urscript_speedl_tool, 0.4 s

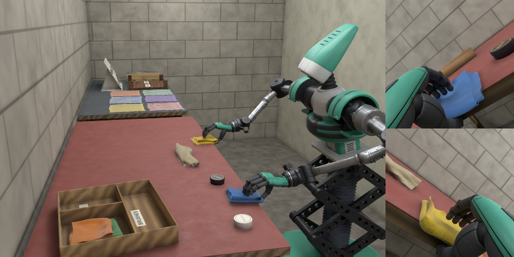R 91 634 1975, -66 74 -14, -73 -67 -14, 49, tips 15 15 124, 21 79 125, 4 80 125, -13 80 122, -28 82 109. L 220 634 1294, -65 74 -14, 73 67 15, 50, tips 15 -15 124, 21 -79 125, 4 -80 125, -12 -80 121, -27 -82 109. Base. Camera 641, 0 28 96, 100 0 0

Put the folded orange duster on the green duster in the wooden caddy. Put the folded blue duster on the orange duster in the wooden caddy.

speedl(in_tool([0.000, -0.001, -0.010, 0.00, 0.00, 0.00]), a=5) # right
rq_move(160) # right
set_thumb([0.001, 0.028, -0.004]) # right
set_index([0.000, -0.018, -0.001]) # right
set_middle([0.000, -0.014, -0.001]) # right
set_ring([0.000, -0.009, 0.000]) # right
set_little([0.000, -0.012, 0.001]) # right
speedl(in_tool([0.000, 0.002, -0.011, 0.00, 0.00, 0.00]), a=5) # left
rq_move(160) # left
set_thumb([0.001, -0.015, -0.001]) # left
set_index([0.000, 0.018, 0.000]) # left
set_middle([0.000, 0.019, 0.000]) # left
set_ring([0.000, 0.012, 0.000]) # left
set_little([0.000, 0.013, 0.001]) # left
set_base([0.000, 0.000, 0.000])
